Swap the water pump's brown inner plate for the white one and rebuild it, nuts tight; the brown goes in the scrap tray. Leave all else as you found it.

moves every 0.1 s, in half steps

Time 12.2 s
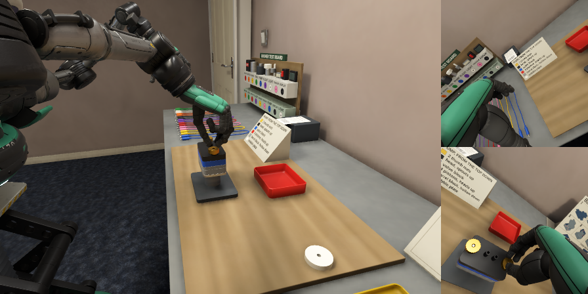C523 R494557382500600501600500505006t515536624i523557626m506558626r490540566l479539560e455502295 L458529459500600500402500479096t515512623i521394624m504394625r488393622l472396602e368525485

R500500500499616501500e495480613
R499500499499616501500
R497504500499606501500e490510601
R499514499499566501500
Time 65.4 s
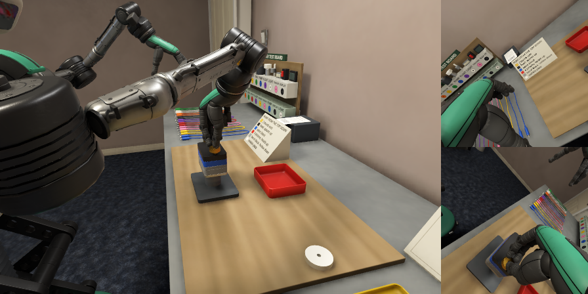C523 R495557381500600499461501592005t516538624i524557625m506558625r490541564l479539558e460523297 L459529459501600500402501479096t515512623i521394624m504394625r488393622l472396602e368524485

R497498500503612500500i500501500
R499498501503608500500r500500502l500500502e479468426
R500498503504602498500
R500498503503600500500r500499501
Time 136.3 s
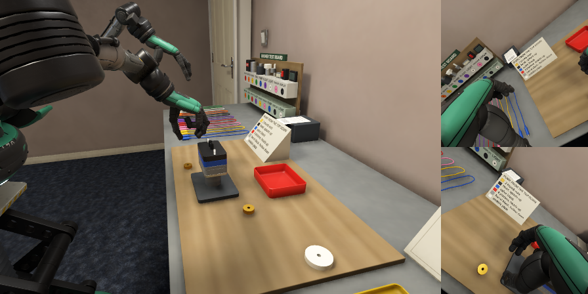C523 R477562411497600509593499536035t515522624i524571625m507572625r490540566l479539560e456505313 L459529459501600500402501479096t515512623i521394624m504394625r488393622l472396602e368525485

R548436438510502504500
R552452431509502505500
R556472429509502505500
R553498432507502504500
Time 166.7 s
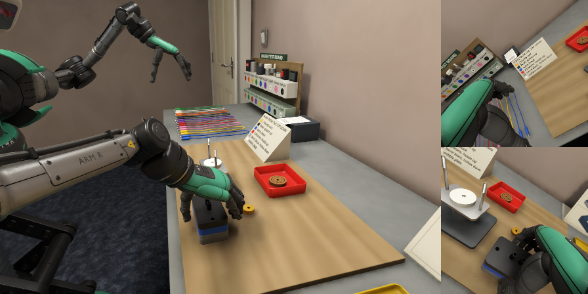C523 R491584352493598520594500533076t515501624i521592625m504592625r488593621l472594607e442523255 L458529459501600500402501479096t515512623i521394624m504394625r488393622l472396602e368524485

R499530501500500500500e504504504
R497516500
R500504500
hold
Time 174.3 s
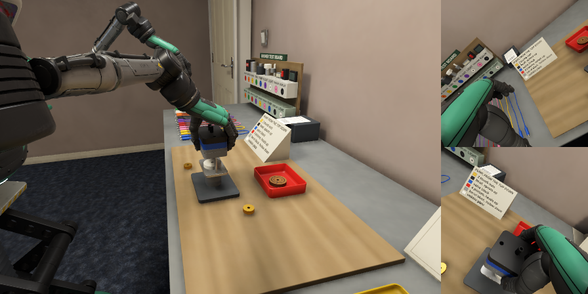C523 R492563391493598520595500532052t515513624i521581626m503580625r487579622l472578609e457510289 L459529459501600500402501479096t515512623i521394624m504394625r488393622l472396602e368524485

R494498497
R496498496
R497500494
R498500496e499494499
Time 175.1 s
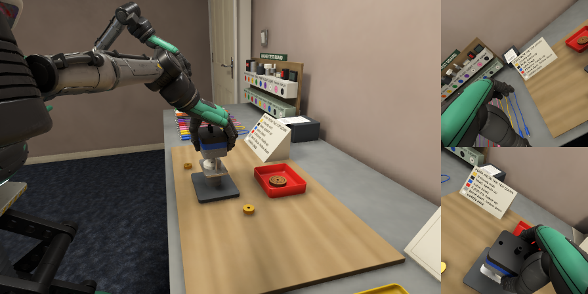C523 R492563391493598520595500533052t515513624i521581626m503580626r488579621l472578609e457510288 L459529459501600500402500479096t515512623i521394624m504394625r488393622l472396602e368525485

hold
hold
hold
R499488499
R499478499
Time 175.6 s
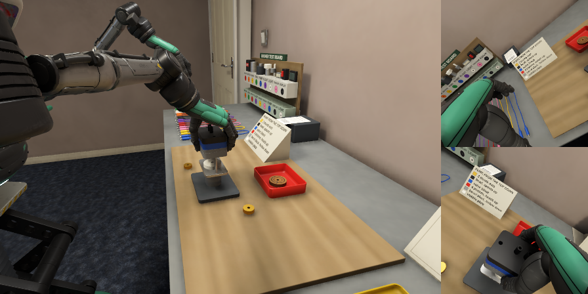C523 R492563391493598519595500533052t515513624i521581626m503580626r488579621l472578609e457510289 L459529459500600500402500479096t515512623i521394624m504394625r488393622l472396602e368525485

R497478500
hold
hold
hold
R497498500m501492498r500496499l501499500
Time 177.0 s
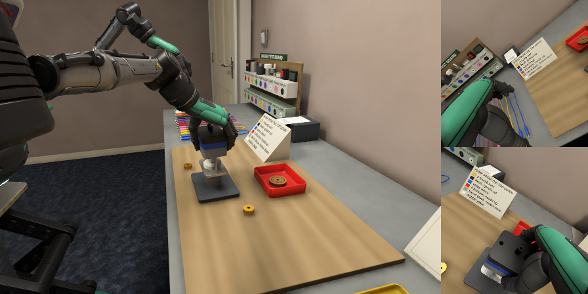C523 R492563391493598520595500532052t514514624i521581626m504581625r487580621l472578609e457510289 L459529459500600500402500479096t515512623i521394624m504394625r488393622l472396602e368525485

R500500497
R501498499
R501498501
R500500503t502529494l500497500
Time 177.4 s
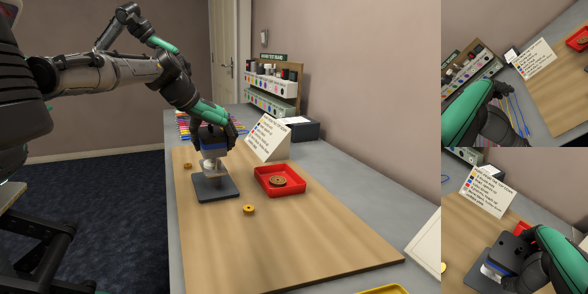C523 R492563391493598520595500532052t515513624i521581626m504580625r487579621l472578609e457510289 L458529459501600500402501479096t515512623i521394624m504394625r488393622l472396602e368525485

R499500501
R496500499
hold
hold
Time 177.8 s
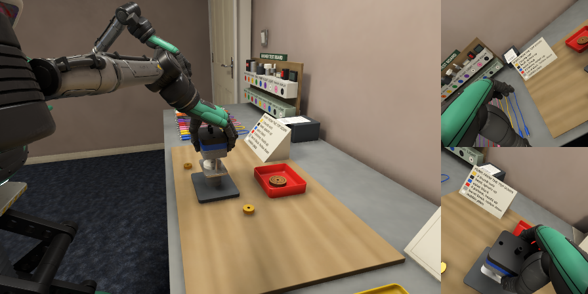C523 R492564391493598520595500532052t515513624i521581626m504580625r487579621l472578609e457510289 L459529459500600500402500479096t515512623i521394624m504394625r488393622l472396602e368525485

R496514499503500500500
R497530497506500500500e501514493
R497538497e501514493
R496536499e503514500
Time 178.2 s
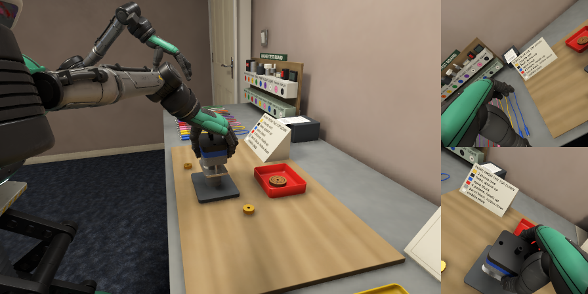C523 R492569391493597522595499532052t515513624i521581626m504580625r487579621l472578609e457512288 L459529459501600500402501479096t515512623i521394624m504394625r488393622l472396602e368524485

R496530499e503512503
R497522500
R496510499
R496504499
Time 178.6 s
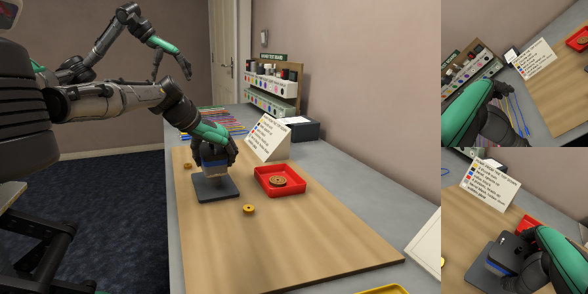C523 R492574391493597522595499532052t515514624i521581626m504580625r487579621l472578609e458515288 L459529459501600500402500479096t515512623i521394624m504394625r488393622l472396602e368524485

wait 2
Rt501522496i500487498m500494499r500497500l501499500
Rt500508500i500495500m500498500r500499500l500499500
Rt500499500i500501500m500501500r500501500l500501500
R497500500t500499500i500501500m500501500r500501500
Rt500498500i500502500m500502500r500502500l500502500
R497498500t500498500i500502500m500502500r500502500l500503500
Rt500493500i500505500m500505500r500506500l500508500
R499494499t500490500i500511500m500510500r500510500l500514499
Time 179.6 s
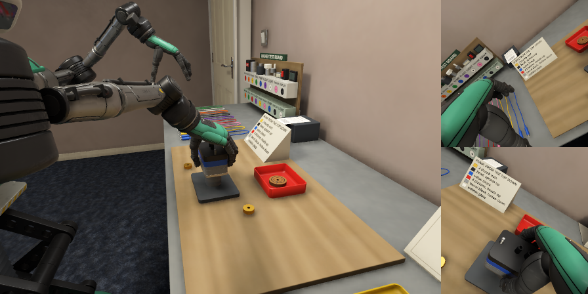C523 R492574391493597522595499532061t515509624i521586626m504585625r487583621l472583609e458515288 L458529459501600500402501479096t515512623i521394624m504394625r488393622l472396602e368524485

R500484500r500509500
R500470500i500504500m500505500r500506500
R500452500i500499500
R499440499
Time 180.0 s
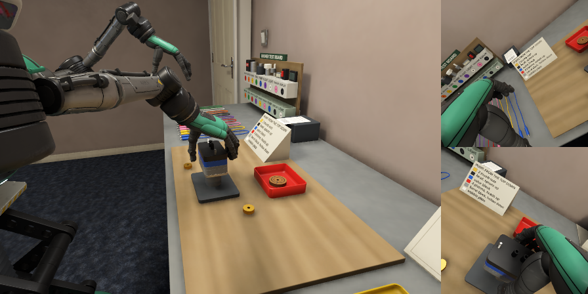C523 R492568391493597522595499532077t515501624i521594626m504593625r487593621l472594607e457513288 L458529459501600500402501479096t515512623i521394624m504394625r488393622l472396602e368524485

R499444499e493472496
R499458499
R500476500
hold
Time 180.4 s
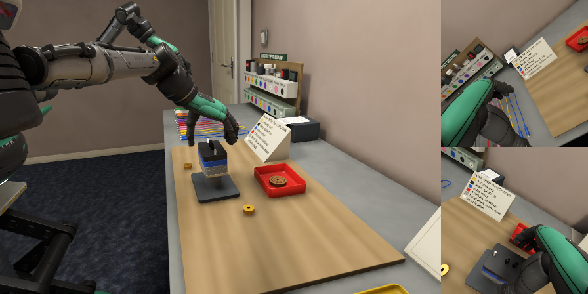C523 R491559391493597522595499532077t515501624i521593626m504593625r487593621l472594607e456508287 L458529459501600500402501479096t515512623i521394624m504394625r488393622l472396602e368524485

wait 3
Rl500499500
Rt500499500i500501500r500499500
Rt500495500i501506500m501504500r500483497l501493502
Rt500490499i502510499m502509500r501456480l504468501
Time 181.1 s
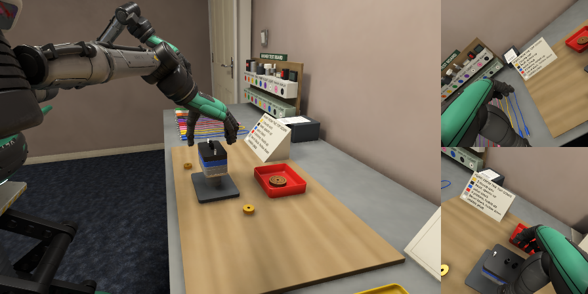C523 R492559391493597522595499532083t515498624i522597626m504595626r487583620l473590608e456508287 L458529459501600500402501479096t515512623i521394624m504394625r488393622l472396602e368524485

Rt500489499i502511499m502512500r502452460l507447481
Rm502510500r502467450l506454457
Rr502489465l503477455
Rl500499473
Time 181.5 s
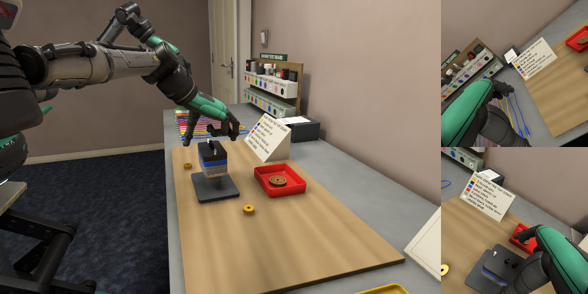C523 R492559391493597522595499532096t515488623i523604625m506606626r490540569l479537567e456508287 L458529459501600500402501479096t515512623i521394624m504394625r488393622l472396602e368524485

Rr501500495l499503491
R501498499500502500500t500506502i500497501m500497500l500501495
R510490487499510499500t500512502i500492501m500492500
R519484474496518499500t500515501i500489500m500488500
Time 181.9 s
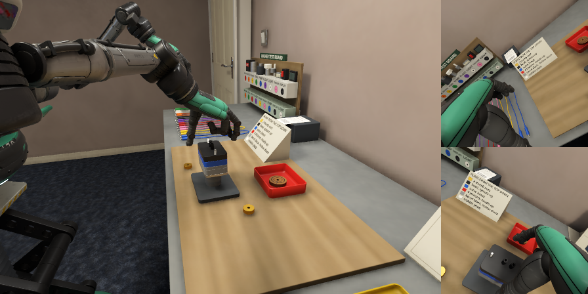C523 R493558389495597522596499527088t515496625i523598627m506601626r490540566l478539560e456508287 L458529459501600500402501479096t515512623i521394624m504394625r488393622l472396602e368525485

R529488461493526499500m500489500
R534496452493532499500t500508499i501496498m500489500
R538504448492534500500t500509500i501494499m500488500
R538510448492534500500t500513500i500489500m500488500e497492497
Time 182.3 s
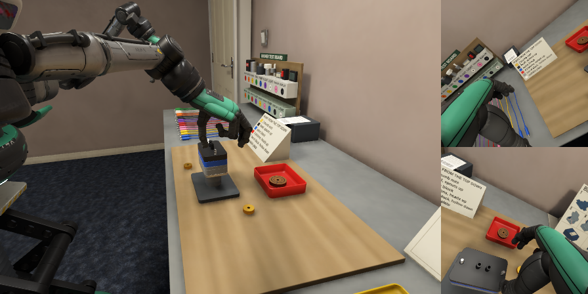C523 R501558379499599517600500505064t515509625i524589625m506586626r490540566l478539559e455507286 L458529459501600500402501479096t515512623i521394624m504394625r488393622l472396602e368524485

R537518449490532499500t500512500i500488500m500488500e499492504
R537524452490532499500t500510500i500488500m500488500
R533534457490534502500t500502500i500490500m500494500
R530540459492534503500t500502500i500495500m500495500
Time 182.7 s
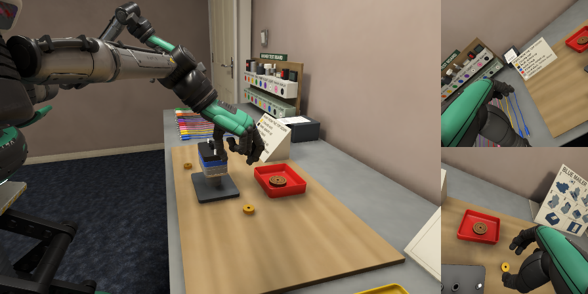C523 R508564369502599510598500481040t515519625i524574625m506574626r490540566l478539559e456507287 L458529459501600500402501479096t515512623i521394624m504394625r488393622l472396602e368524485

R526550467492534503500i500499500
R522554474492534503500t501511498i500496499m500493498r500500498l501500499
R516560480492534503500t500502500i500499500m500499500r499500500l501500500e511520535
R511562486492532503500i500499500m500501500r500500501e510518539
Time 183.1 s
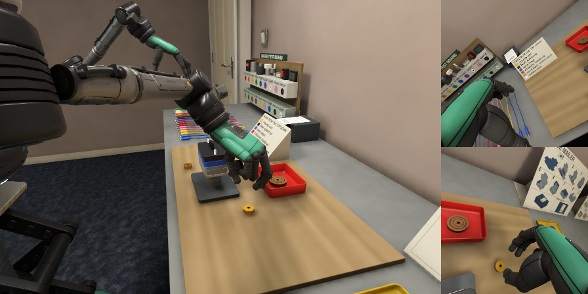C523 R512576363501600504591501458032t515524624i524572625m506570625r490540565l479539559e458511292 L458529459501600500402501479096t515512623i521394624m504394625r488393622l472396602e368524485

R505556491493528502500r500500501l500500501
R503546497493522502500
R501528499496514502500
hold
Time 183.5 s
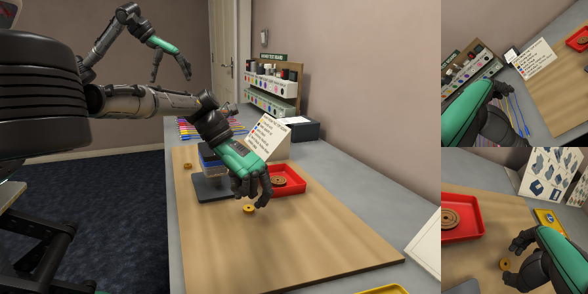C523 R513584362500600500584500446036t515522625i524572625m506572625r490540566l479539560e459515299 L459529459501600500402500479096t515512623i521394624m504394625r488393622l472396602e368524485

hold
hold
R500514500
R501530501
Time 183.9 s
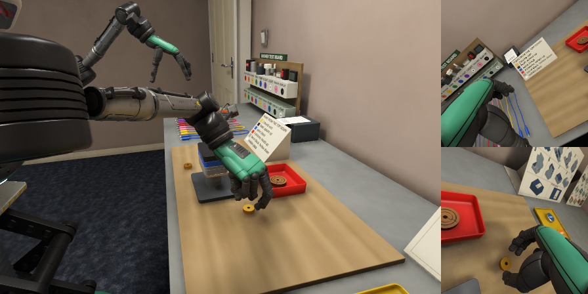C523 R513585362500600500584500446036t515522625i524572625m506572625r490540566l479539560e459515299 L458529459501600500402501479096t515512623i521394624m504394625r488393622l472396602e368524485

R501534501
R501528501
R500514500
R499504499
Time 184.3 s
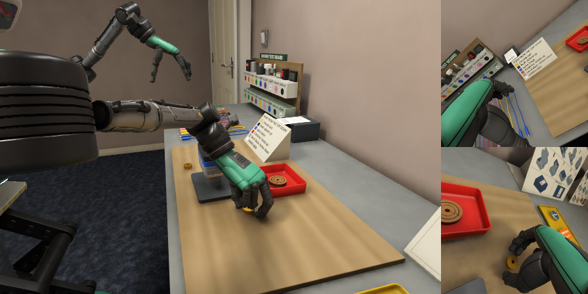C523 R513590363500600500584500446036t515522625i524572625m506572625r490540566l479539560e460518300 L458529459501600500402501479096t515512623i521394624m504394625r488393622l472396602e368524485

hold
hold
Rt500506500i500495500m500494500
Ri500489500m500489500
Rt500506500m500495500
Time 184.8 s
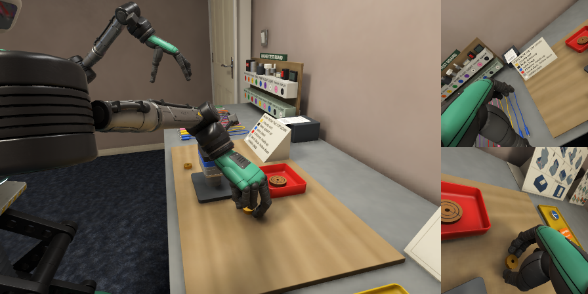C523 R513590363500600500584500446025t515525625i524565625m506565626r490540566l479539560e460518300 L458529459501600500402501479096t515512623i521394624m504394625r488393622l472396602e368524485

Rt500506500i500495500m500495500
R500502500t500506500i500498500m500497500
Rt500506500i500499500
Rt500507498i499496499m500497499r500500499l500500499
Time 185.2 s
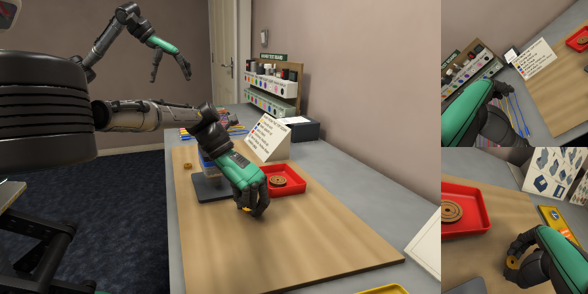C523 R513590363500600500584500446020t515527625i524562625m507563626r490540566l479539560e460518300 L458529459501600500402501479096t515512623i521394624m504394625r488393622l472396602e368524485

Rt501513496i499494498m499494497r500500497l500500497
R500494500500496500500t501516495i499493498m499493497l501500497
R500476500500492500500t501516495m500493497r500500497
R496458504500482500500t501513496m500494497r500500497l501501497e495472485
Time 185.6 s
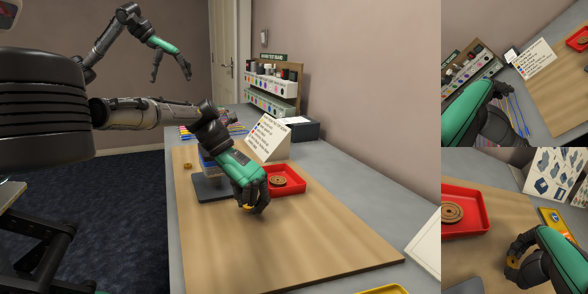C523 R513589363500600500585500448017t515529624i524561625m506563625r490540563l479539557e460518299 L459529459500600500402500479096t515512623i521394624m504394625r488393622l472396602e368524485

R489450512500472500500t500511497i499495499m500495498
R483450515499466499500t500510497m500494497r500500497
R482452516500464500500i499495498r500500497l500500498
R482454519500464500500l500500498
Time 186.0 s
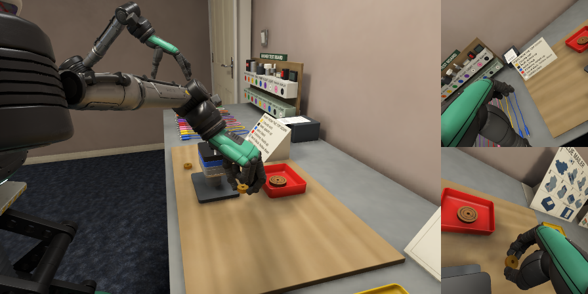C523 R510579366500600500595500469018t515529624i524561625m507563625r490540560l479540554e458512294 L458529459501600500402501479096t515512623i521394624m504394625r488393622l472396602e368524485

R481456520500464500500
R479454522500464500500m499495498r500501498l500501498
R477456522500464500500e489476479
R477458522500464500500
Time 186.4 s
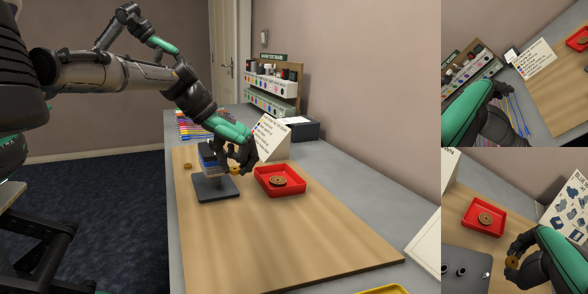C523 R505568371500600500600500498018t515529624i524561625m506563625r491541557l479541552e457508290 L459529459501600500402501479096t515512623i521394624m504394625r488393622l472396602e368524485

R475460523500464500500r499501499l500501499
R477460522500464500500
R478460523500464500500
R477460525501464501500r500502499
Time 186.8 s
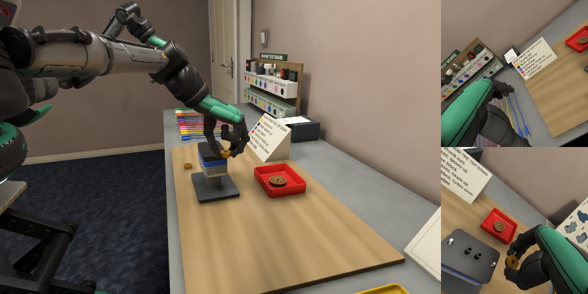C523 R501560376500600500597500524018t515529624i524561625m506563625r490541556l478542551e455505287 L459529459501600500402500479096t515512623i521394624m504394625r488393622l472396602e367524485

R474460525501464501500
R474464525500466500500
R474472525500468500500e496490499
R481482520500476500500
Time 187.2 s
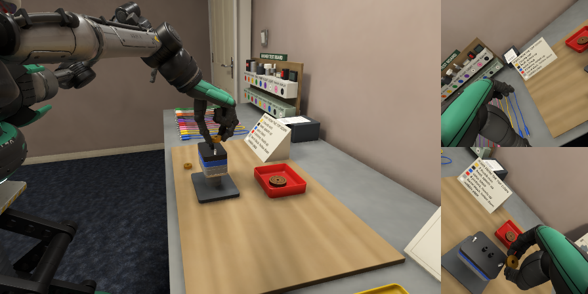C523 R495554381500600500588500547018t515529624i524561625m506563625r490543556l478542551e454504285 L458529459501600500402501479096t515512623i521394624m504394625r488393622l472396602e367524485

hold
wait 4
R500500500
hold
hold
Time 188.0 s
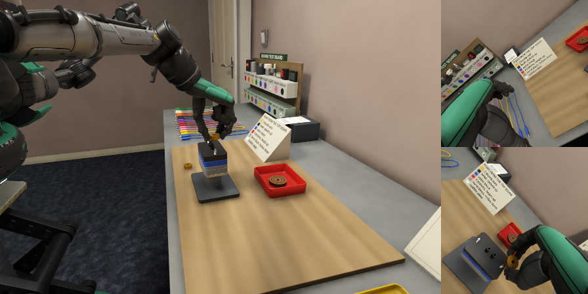C523 R495553381500600500587500549018t515529624i524561625m506563625r490543556l478542551e454503285 L458529459501600500402501479096t515512623i521394624m504394625r488393622l472396602e367524485

hold
R499510499
R497518500
R497522500
R500520500
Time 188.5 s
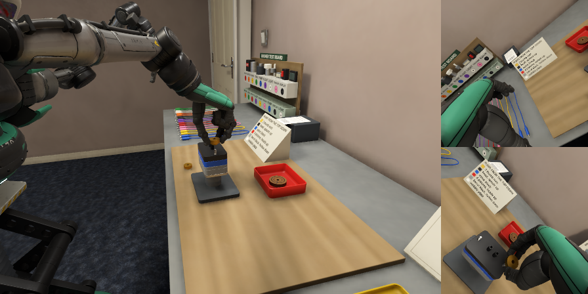C523 R495556382500600500587500549018t515529624i524561625m506563625r490543556l478542551e455505285 L458529459501600500402501479096t515512623i521394624m504394625r488393622l472396602e367524485

R500516500
R500510500
R500506500
R501506499
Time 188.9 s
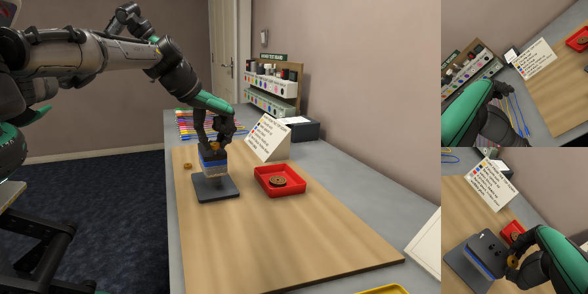C523 R495559382500600500587500549018t515529624i524561625m506563625r490543556l478542551e455506285 L458529459501600500402501479096t515512623i521394624m504394625r488393622l472396602e367524485

R501506499
R499506499
hold
hold
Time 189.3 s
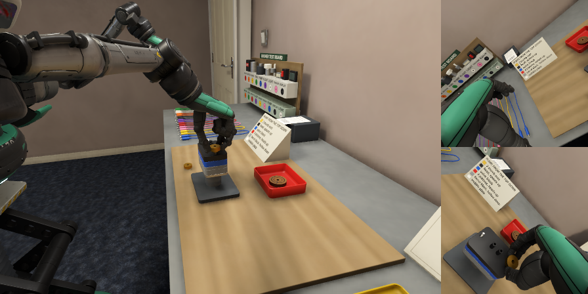C523 R495560381500600500587500549018t515529624i524561625m506563625r490543556l478542551e455506285 L458529459501600500402501479096t515512623i521394624m504394625r488393622l472396602e367524485

R500498500
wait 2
R500504500
R500508500500506500500t499511497
R500506500500546500500e504484531
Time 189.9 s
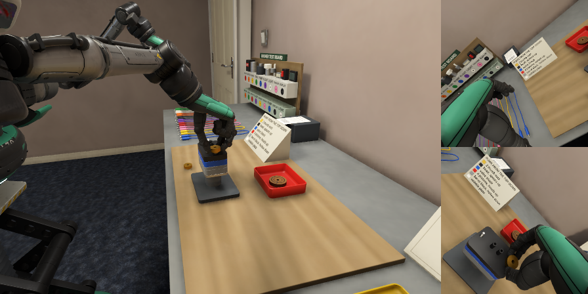C523 R495561381500600500588500548018t515529624i524561625m506563625r490543556l478542551e455507286 L458529459501600500402501479096t515512623i521394624m504394625r488393622l472396602e367524485

R500500500501588501500
R500500500500610500500t501512497i499494499m500493498e504474592
R500500500500608500500t501511497i499495499m500494498
R499500499500570500500t502513496i499494498m500493497
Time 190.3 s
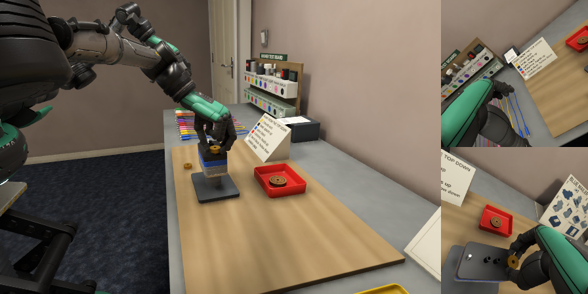C523 R495561381500600500598500480017t513529624i524560625m506563625r490543556l478542551e456502302 L458529459500600500402500479096t515512623i521394624m504394625r488393622l472396602e368525485

R499500499500528500500t503515496i499494498m500492497
Ri499493498m500491497
Rt503515496
Rt502512497i499495498m500494497
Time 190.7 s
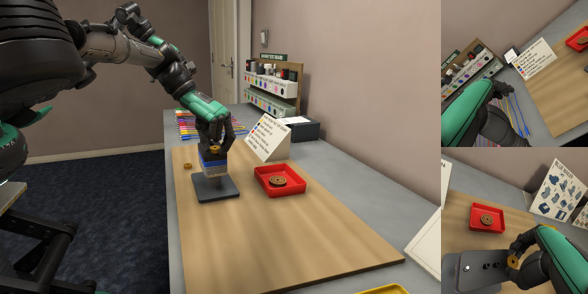C523 R495561381501600500595500468017t514530624i524560625m506563625r490543556l478542551e456502305 L458529459501600500402501479096t515512623i521394624m504394625r488393622l472396602e368525485

R499502499t500504499i499498499m500498499
R499504499t499499500i500501500m500501500
R499502499t499499500i500501500m500501500
R499500499t500498500i500502500m500502500
R500490500t500498500i500502500m500502500
